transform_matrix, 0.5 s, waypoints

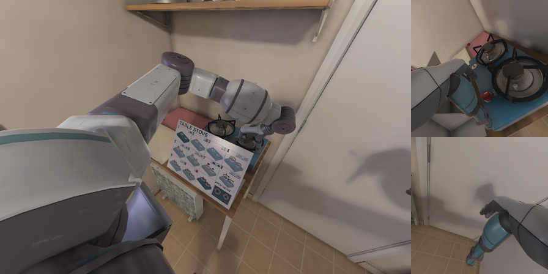R 673 -287 245, 0 0 -100, 100 0 0, 119, tips 21 -14 152, 30 130 154, 6 130 154. L 621 273 159, -4 1 -100, 9 -100 -1, 83, tips 21 13 152, 22 -127 154, 8 -54 93. Base. Head 45 42. Camera 97 59 689, 53 53 -67, 71 -71 0
right matrix: 0.000 1.000 0.001 0.673 1.000 0.000 0.000 -0.287 0.000 0.001 -1.000 0.245; gripper: 0.119; thumb: 0.021 -0.014 0.152; index: 0.030 0.130 0.154; middle: 0.006 0.130 0.154
left matrix: 0.995 0.093 -0.045 0.621 0.093 -0.996 0.009 0.273 -0.044 -0.013 -0.999 0.159; gripper: 0.083; thumb: 0.021 0.013 0.152; index: 0.022 -0.127 0.154; middle: 0.008 -0.054 0.093
base: 0.000 0.000 0.000
head: 0.785 0.734

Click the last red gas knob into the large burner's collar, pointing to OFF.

right matrix: 0.001 1.000 0.001 0.673 1.000 -0.001 0.000 -0.287 0.000 0.001 -1.000 0.245; middle: 0.006 0.130 0.155
left matrix: 0.995 -0.076 -0.065 0.603 -0.073 -0.996 0.042 0.378 -0.068 -0.037 -0.997 0.159; gripper: 0.056; thumb: 0.021 -0.008 0.153; index: 0.022 -0.112 0.154
